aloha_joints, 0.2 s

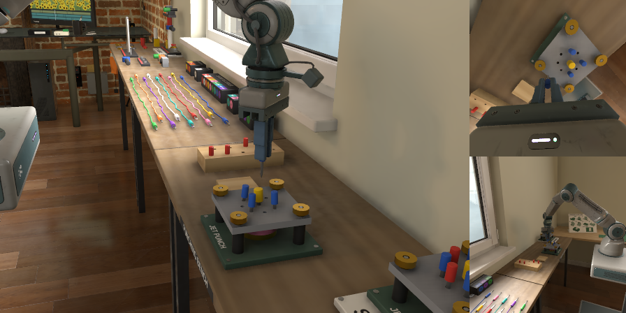R joints -15 48 -43 96 40 53 0, 589 -131 139, 0 0 -100, -68 -73 0, 11. Torso joints 528. Base. Camera 327 -883 428, 25 90 -35, 96 -26 2
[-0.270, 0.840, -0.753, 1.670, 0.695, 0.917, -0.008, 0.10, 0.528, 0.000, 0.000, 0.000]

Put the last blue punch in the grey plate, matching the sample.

[-0.202, 0.866, -0.738, 1.653, 0.706, 0.903, -0.064, 0.00, 0.528, 0.000, 0.000, 0.000]
